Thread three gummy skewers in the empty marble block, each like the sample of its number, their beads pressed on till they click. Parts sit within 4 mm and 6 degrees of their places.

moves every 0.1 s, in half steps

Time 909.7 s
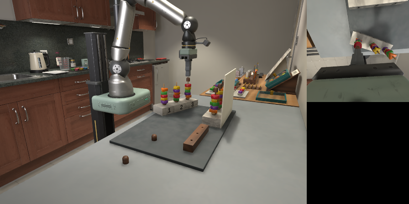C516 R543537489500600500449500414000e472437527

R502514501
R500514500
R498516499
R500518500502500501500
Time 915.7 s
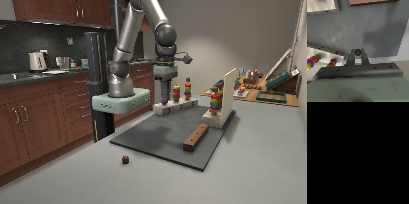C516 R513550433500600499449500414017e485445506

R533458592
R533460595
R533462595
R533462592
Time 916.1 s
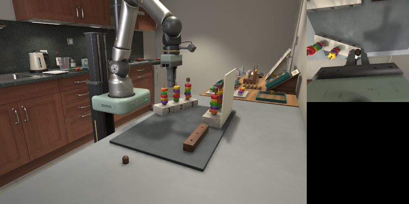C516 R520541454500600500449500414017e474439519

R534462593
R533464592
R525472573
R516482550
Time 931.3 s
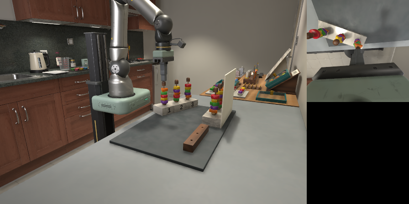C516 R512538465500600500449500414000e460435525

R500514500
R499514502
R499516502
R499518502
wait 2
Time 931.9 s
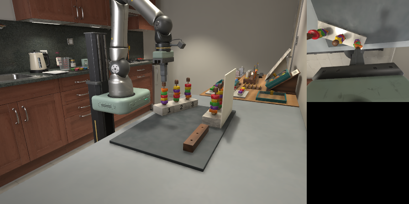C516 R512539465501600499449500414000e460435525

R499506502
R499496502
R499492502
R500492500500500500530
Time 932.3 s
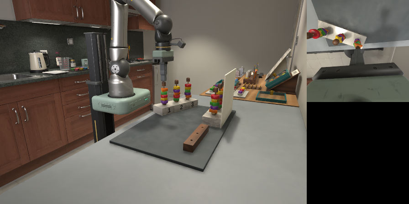C516 R512538465500600500449500414000e459436525

hold
hold
hold
hold
hold
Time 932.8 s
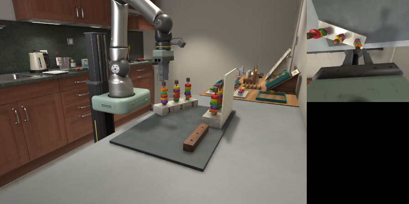C516 R512538465500600500449500414030e459435525

R500520500504500498500
R500538500507500495500
R500530500
hold
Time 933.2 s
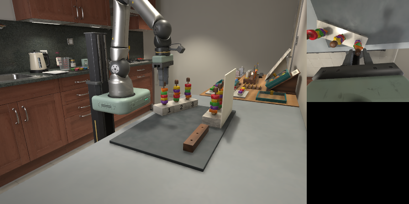C516 R512543465502600503449503414030e463436524

hold
R500500500500500500470
R500500500
hold
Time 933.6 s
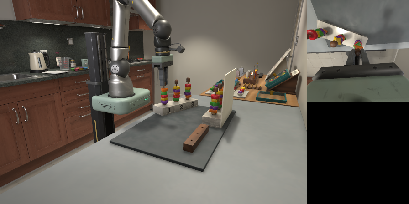C516 R512543465502600503449503414017e463436524

hold
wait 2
R502498501499500502500
R502498501497500503500
R503498500496500502500
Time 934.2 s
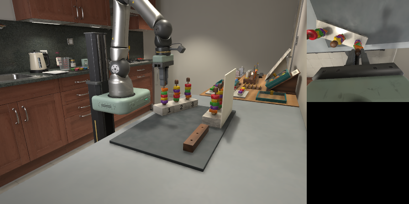C516 R512543466501600501449502414017e463436524

R503498500496500502500
hold
R501502498
hold
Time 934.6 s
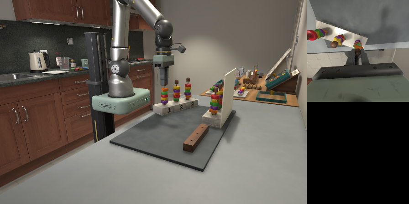C516 R512543466500600500449500414017e463436524

hold
R498502499
hold
hold
R500500500500500500509
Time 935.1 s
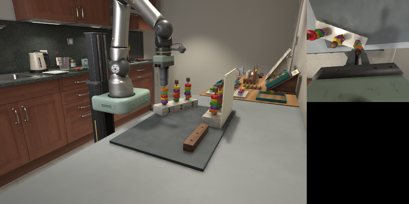C516 R512543465501600500449501414017e463436524

hold
R500500500502500501500
R500500500502500501509
R500500500500500500509
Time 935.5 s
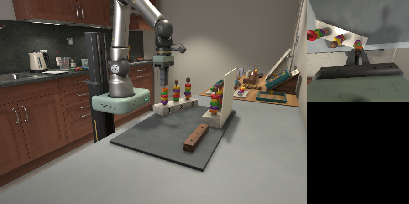C516 R512543465500600501449501414018e463436524

hold
R500500500500500500509
hold
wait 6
R500500500500500500510
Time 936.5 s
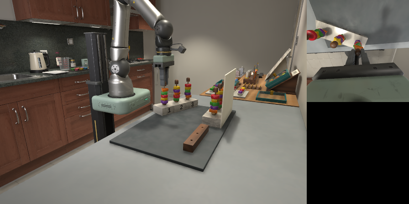C516 R512543465500600501449501414018e463436524

hold
hold
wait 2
R500500500500500500497
hold
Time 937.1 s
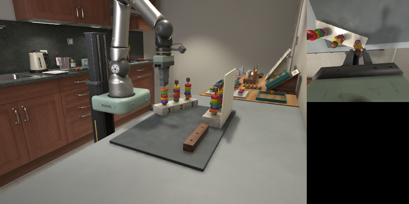C516 R512543465500600501449501414024e463436524

R500500500500500500497
hold
R500500500500500500497
R500500500500500500508
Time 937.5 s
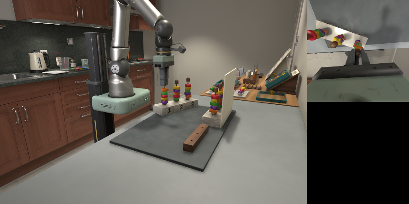C516 R512543465500600501449501414018e463436524

hold
hold
hold
R502480501501500498508
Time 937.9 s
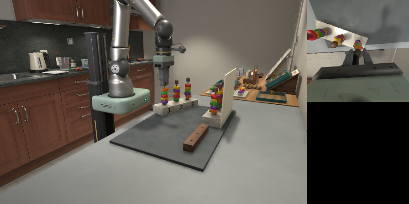C516 R512543466500600501449501414038e463436524

R505460504
R520452514
R536454525502500501500
R552474535503500500500
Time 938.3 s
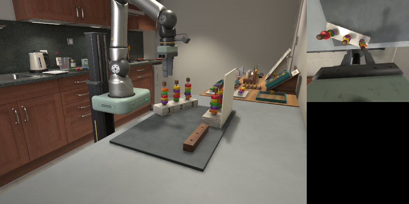C516 R518533469501600502449502414037e459435526

R556500539503500500500
R548532532503500500500
R533552522
R517546511
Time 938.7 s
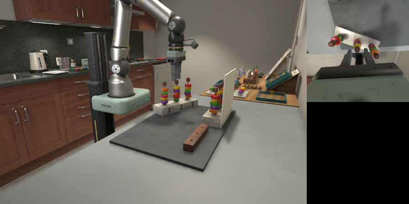C516 R527540476501600504449503414037e466436525

R505530504501500498500
R500516500
hold
R500502500
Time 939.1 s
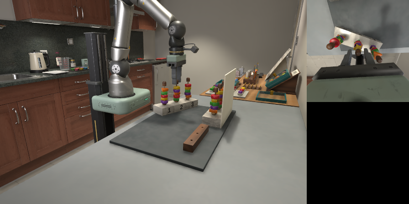C516 R527543476502600504449504414037e469437524

R500500500500500500462
R500500500
hold
hold
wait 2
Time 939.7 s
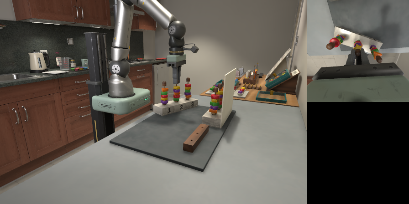C516 R527543476502600504449504414017e469437524

R502498501499500502500
R502498501496500502500
R500498503493500502500
R500498503
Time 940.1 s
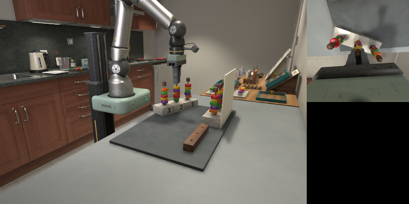C516 R528543477500600501449501414017e468437525

R500500500497500500500
hold
R500502500
hold
hold
